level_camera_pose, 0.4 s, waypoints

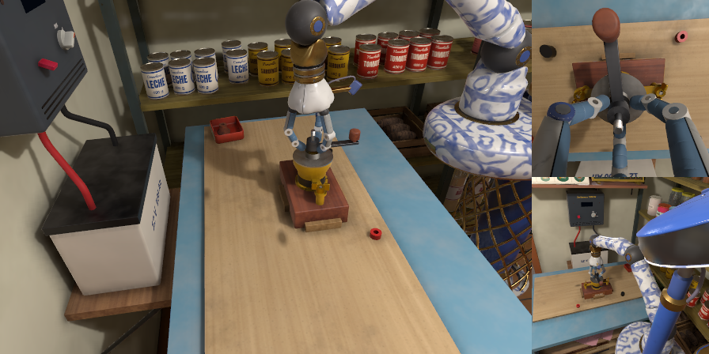R 84 421 681, 8 100 1, -42 5 -91, 31, tips 0 -24 147, 20 11 146, -21 11 147. Base. Camera 593, -3 60 80, 100 5 0
R521605420508600501458505409031t500500500i500500500m500500500 B500500500

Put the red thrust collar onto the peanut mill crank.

R521604420508600501458505409039t500497500i503502500m497503500
